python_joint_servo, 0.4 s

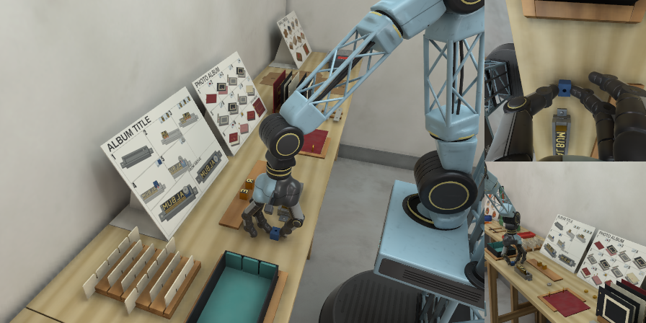R joints -11 10 28 127 -6 45 37, 434 282 31, -1 0 -100, 100 10 -1, 19, tips 0 -24 176, 30 50 178, 0 18 179, -30 51 178. Torso joints 300. Base. Camera 208 931 681, 38 -75 -54, -90 -44 0
arm.servo_j([-0.186, 0.167, 0.495, 2.218, -0.106, 0.784, 0.652])
arm.gripper.move(0.019)
arm.move_thumb(0.000, -0.024, 0.176)
arm.move_index(0.030, 0.050, 0.178)
arm.move_middle(0.000, 0.018, 0.179)
arm.move_ring(-0.030, 0.051, 0.178)
torso.move(0.300)
base.move(0.000, 0.000, 0.000)

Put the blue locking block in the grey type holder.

arm.servo_j([-0.178, 0.138, 0.498, 2.200, -0.083, 0.827, 0.630])
arm.gripper.move(0.004)
arm.move_thumb(0.000, -0.016, 0.173)
arm.move_middle(0.000, 0.004, 0.173)
